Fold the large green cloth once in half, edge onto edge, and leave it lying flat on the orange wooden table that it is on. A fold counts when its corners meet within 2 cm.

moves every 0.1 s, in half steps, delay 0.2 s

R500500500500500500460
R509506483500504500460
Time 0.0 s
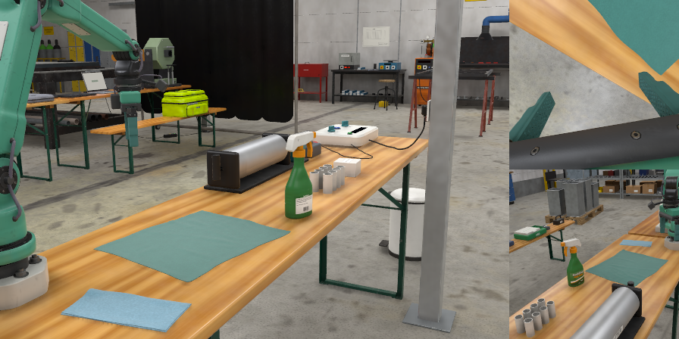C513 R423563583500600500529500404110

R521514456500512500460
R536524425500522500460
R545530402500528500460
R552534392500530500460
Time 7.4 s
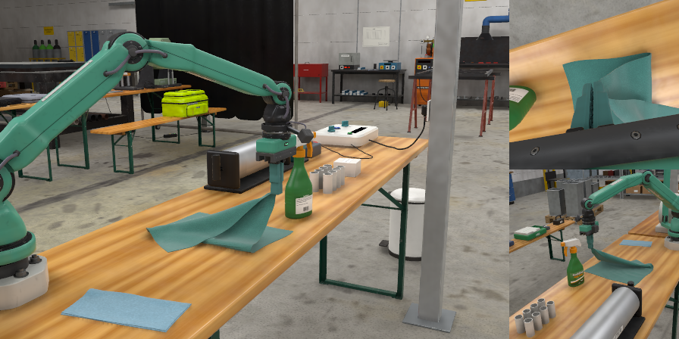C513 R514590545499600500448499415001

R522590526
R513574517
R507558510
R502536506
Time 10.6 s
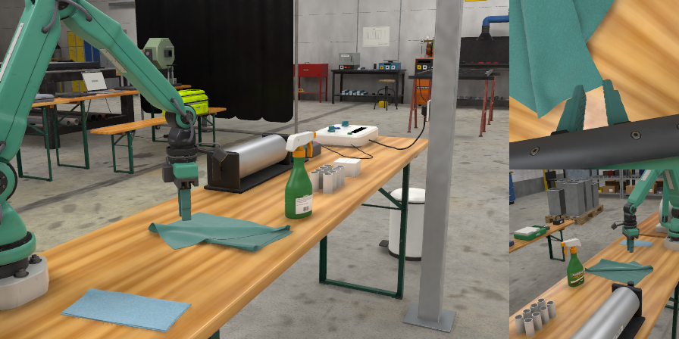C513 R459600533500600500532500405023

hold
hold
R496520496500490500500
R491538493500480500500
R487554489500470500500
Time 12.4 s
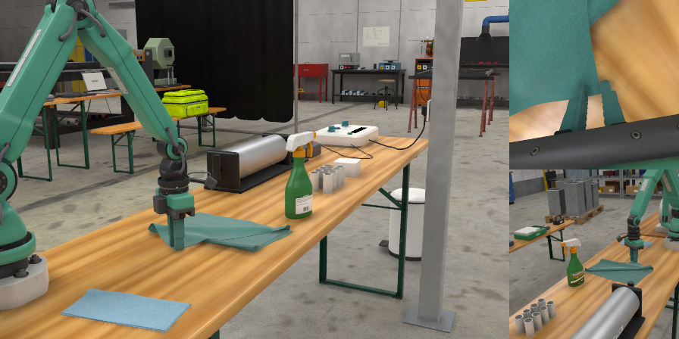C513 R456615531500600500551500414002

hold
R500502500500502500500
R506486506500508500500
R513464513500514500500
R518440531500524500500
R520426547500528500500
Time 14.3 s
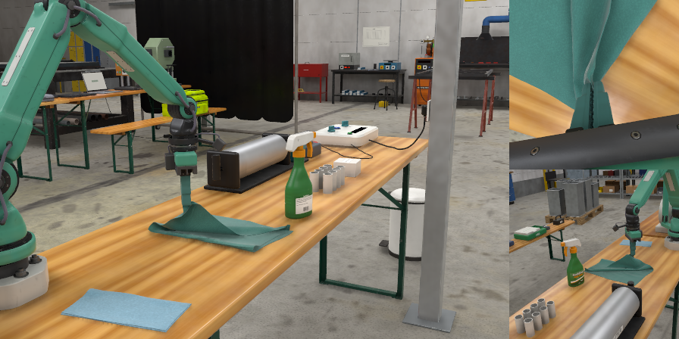C513 R460595554500600500518500402002

R527470594500544500500
R531476592500544500500
R529488590500544500500
R524502584500544500500
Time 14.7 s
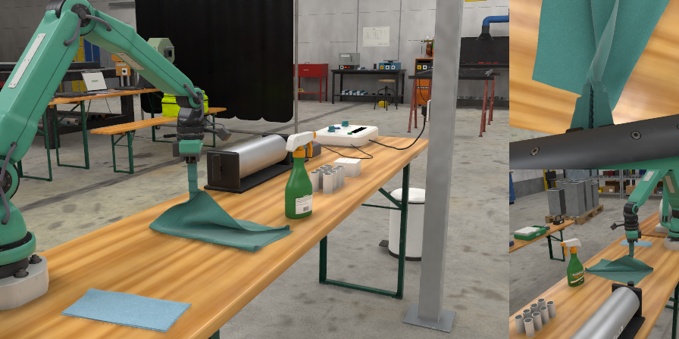C513 R464590569500600500493500400002

R514524581502544500500
R506546574502544498500
R495570565502540498500
R488584553500538500500
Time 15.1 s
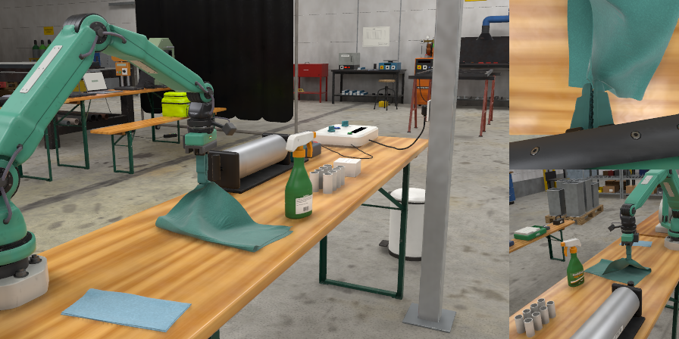C513 R467591584500600500468499405002

R485586537500530500500
R484580525500524500500
R487566515502518500500
R489554509500514500500
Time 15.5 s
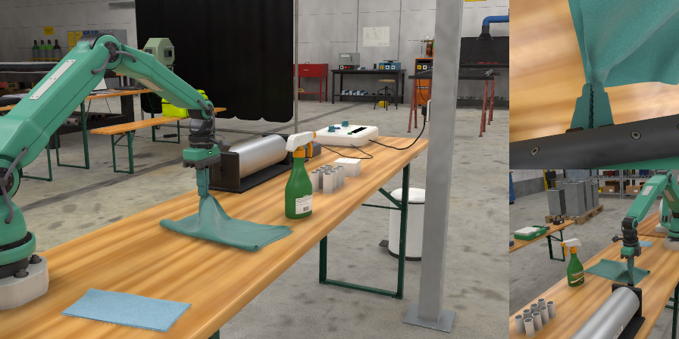C513 R466605592500600500449499414002

R494532504
hold
hold
R500500500
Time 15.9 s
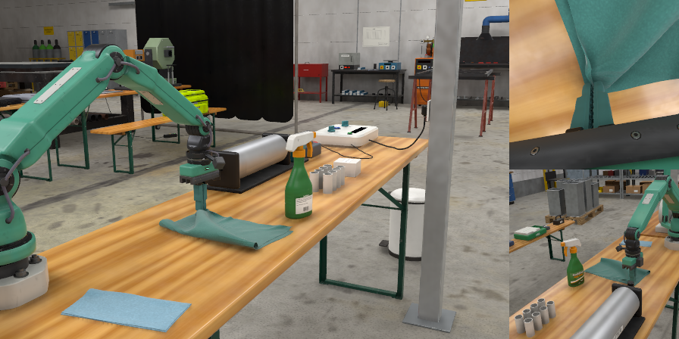C513 R464613594500600500442499418002

hold
hold
hold
R500500500500500500522
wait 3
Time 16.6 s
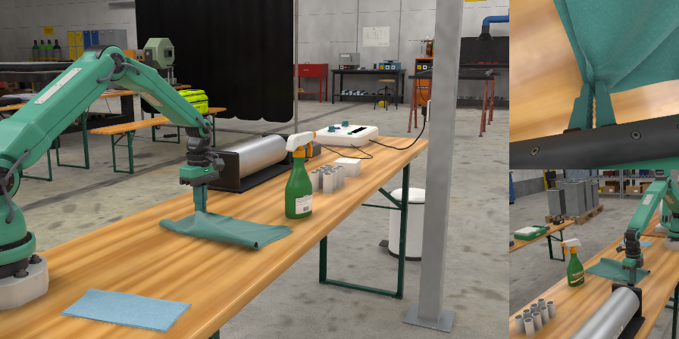C513 R464614594500600500442500418024

R500494500
R500468500500502500500
R500434500500506500500
R498400502502516500500
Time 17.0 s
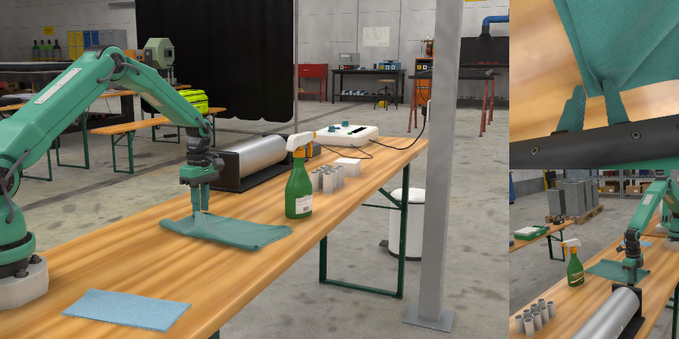C513 R464612594500600500442499418024

R496382500500526500500
R492372501500534500500
R490370501500536500500
R486370501500536500500
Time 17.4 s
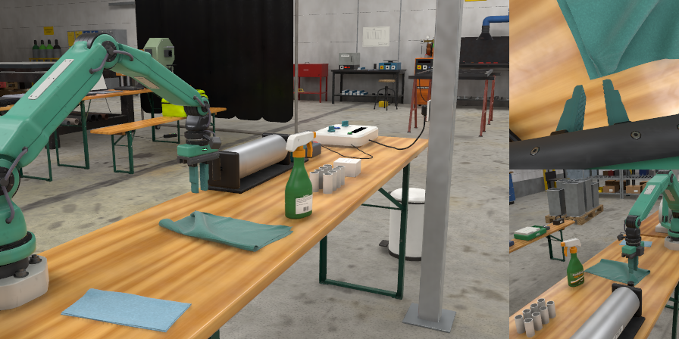C513 R463597594500600500434500425024

R484376501500534500500
R484392499500530500500
R486412499500524500500
R490446499
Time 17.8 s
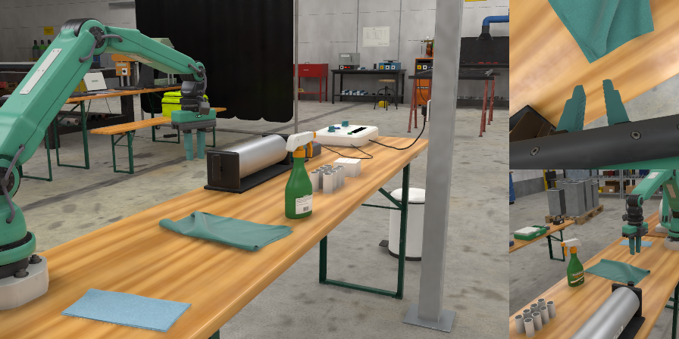C513 R461572594500600500419500442024

hold
hold
hold
hold
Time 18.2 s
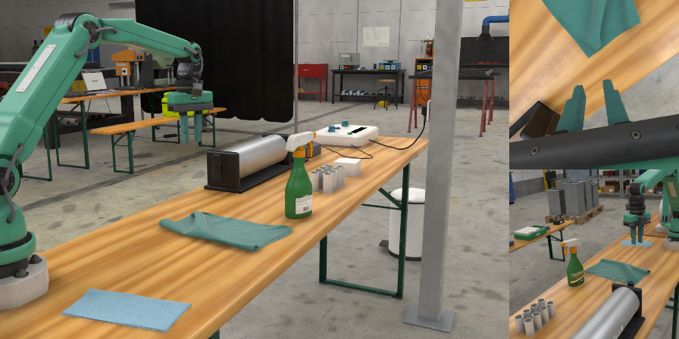C513 R460566594500600500415500447024

R495522482500496500476
R489546463500488500500
R482574441500482500500
R479588433500478500500
R479598429500476500500
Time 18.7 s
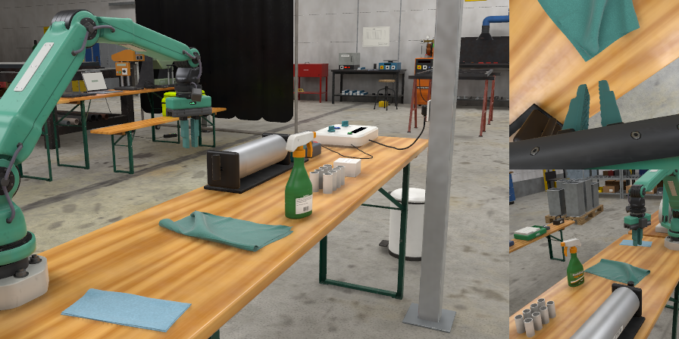C513 R458572589500600500418500442000

R479602433500476500500
R479606439498476500500
R482608445498476500500
R487610455500480500500
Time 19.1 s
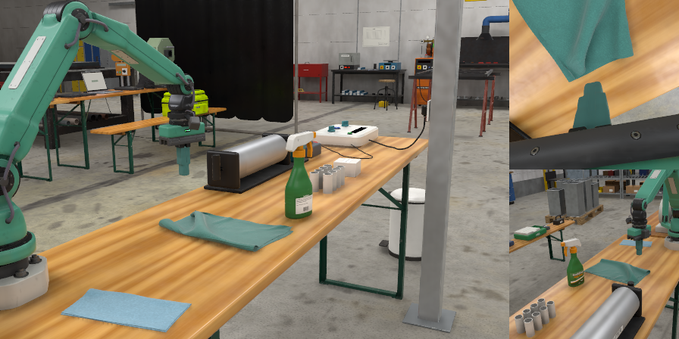C513 R454589578500600500427500431000

R489610465500486500500
R492596477
R495578486
R498552494
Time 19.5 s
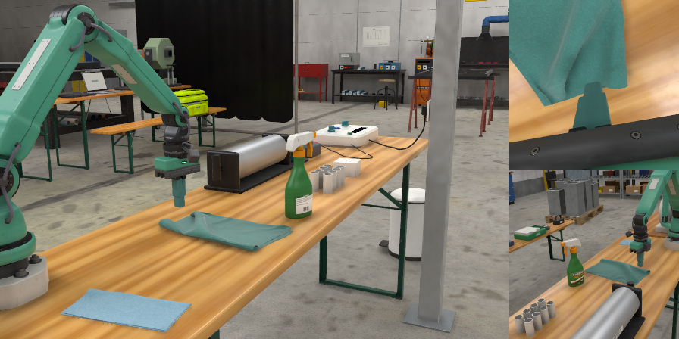C513 R452606572500600500434500425000

R500532500
R500516500
hold
R500502500
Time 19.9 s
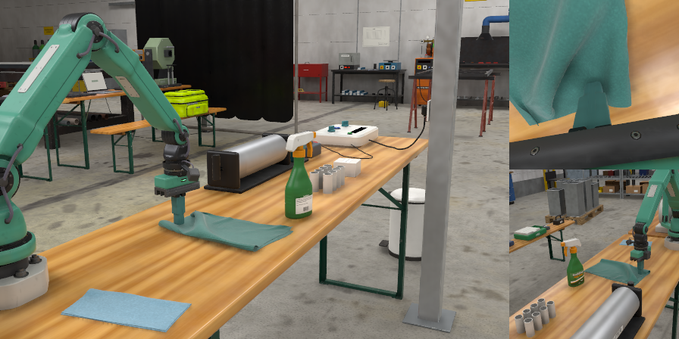C513 R452615570500600500434500425000

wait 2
R492500495500490500500
R481500489500482500500
R473500484500474500500
R473500484500472500500
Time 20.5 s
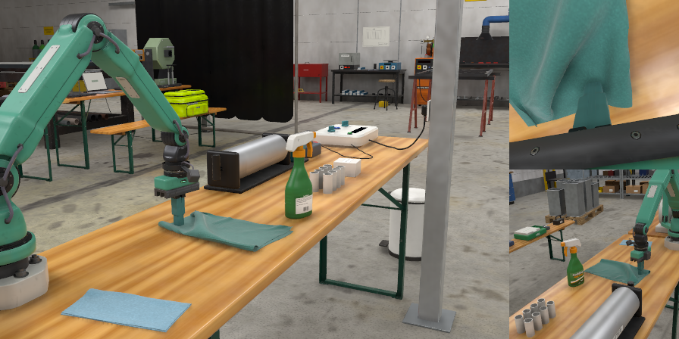C513 R451615570500600500438500422000

R473500482500472500500
R477500482500474500500
R483500487500482500500
hold
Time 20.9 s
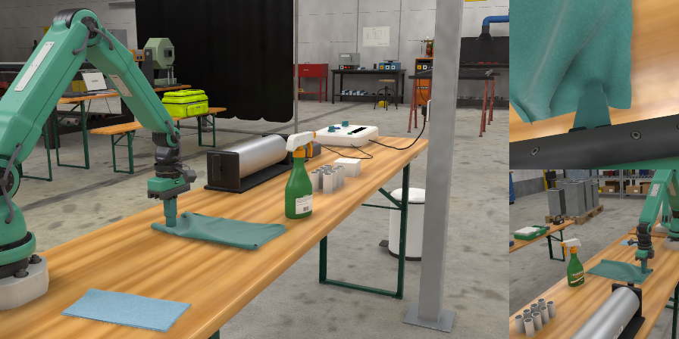C513 R446615567500600500451500413000

R498500498
hold
hold
R502480500500488500500
R506462502500476500500
